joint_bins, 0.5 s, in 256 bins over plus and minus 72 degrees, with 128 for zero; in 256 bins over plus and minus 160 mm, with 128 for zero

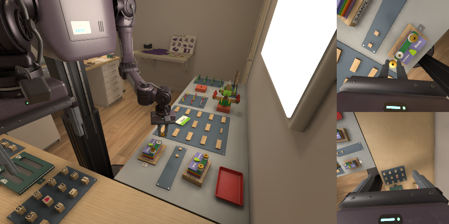R joints -26 128 17 123 -60 20 143, 399 -322 364, 0 0 -100, 0 -100 0, 110. L joints -4 3 -32 95 63 -90 98, 374 116 84, 0 0 -100, -77 -63 0, 20. Torso joints 938. Base. Camera 715 -398 595, -44 73 -53, 84 54 3

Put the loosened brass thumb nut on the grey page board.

128 128 128 128 128 128 128 255 119 126 162 135 71 128 49 29 128 128 128 128
